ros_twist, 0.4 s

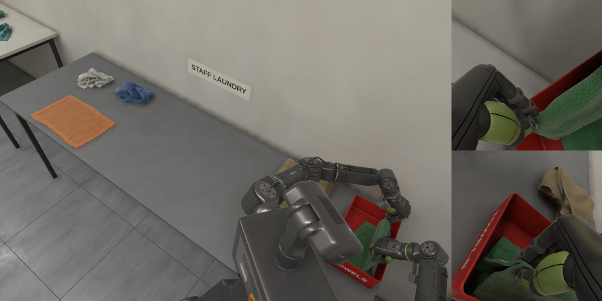R 492 37 131, 6 5 -100, -60 80 1, 1, tips 14 36 125, 21 53 126, 3 52 126, -12 48 122, -27 49 109. L 655 168 137, 7 4 -100, -66 75 -1, 0, tips 15 -37 125, 22 -52 126, 4 -51 126, -13 -47 122, -28 -49 109. Base. Camera -254 -248 1235, 23 63 -74, 96 -27 6

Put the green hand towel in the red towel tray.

right_twist: {linear: {x: -0.060, y: 0.077, z: -0.098}, angular: {x: 0.04, y: 0.14, z: 0.00}}
right_gripper: {position: 0.000}
right_thumb: {thumb_x: 0.000, thumb_y: 0.000, thumb_z: 0.000}
right_index: {index_x: 0.000, index_y: 0.000, index_z: 0.000}
right_middle: {middle_x: 0.000, middle_y: 0.000, middle_z: 0.000}
right_ring: {ring_x: 0.000, ring_y: 0.000, ring_z: 0.000}
right_little: {little_x: 0.000, little_y: 0.000, little_z: 0.000}
left_twist: {linear: {x: -0.061, y: 0.077, z: -0.100}, angular: {x: 0.04, y: 0.15, z: 0.00}}
left_gripper: {position: 0.000}
left_thumb: {thumb_x: 0.000, thumb_y: 0.000, thumb_z: 0.000}
left_index: {index_x: 0.000, index_y: 0.000, index_z: 0.000}
left_middle: {middle_x: 0.000, middle_y: 0.000, middle_z: 0.000}
left_ring: {ring_x: 0.000, ring_y: 0.000, ring_z: 0.000}
left_little: {little_x: 0.000, little_y: 0.000, little_z: 0.000}
cmd_vel: {linear: {x: 0.000, y: 0.000}, angular: {z: 0.000}}
